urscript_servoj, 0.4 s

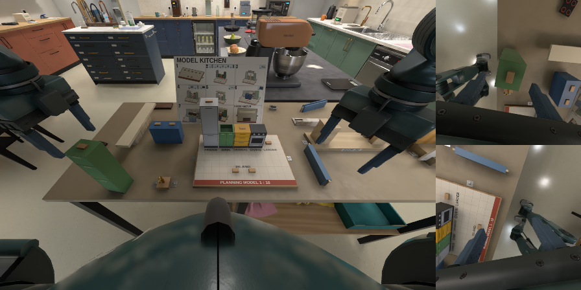R joints 135 70 -111 131 115 -96 119, 310 -264 231, 1 0 -100, -86 -51 -1, 82. L joints 115 76 -92 120 107 -106 -54, 347 331 234, 0 0 -100, 98 -17 0, 78. Torso joints 449. Base. Head 0 47. Camera 109 0 466, 68 0 -73, 0 -100 0
servoj([2.3539, 1.2168, -1.9376, 2.2897, 2.0028, -1.6755, 2.0844]) # right
rq_move(66) # right
servoj([2.0078, 1.3266, -1.6059, 2.0980, 1.8613, -1.8521, -0.9363]) # left
rq_move(75) # left
set_torso([0.449])
set_base([0.000, 0.000, 0.0000])
set_head([0.0008, 0.8187])

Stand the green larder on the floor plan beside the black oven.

servoj([1.9003, 1.3697, -1.6520, 2.1470, 1.7552, -1.7384, -0.9580]) # left
set_base([0.000, 0.000, -0.0002])
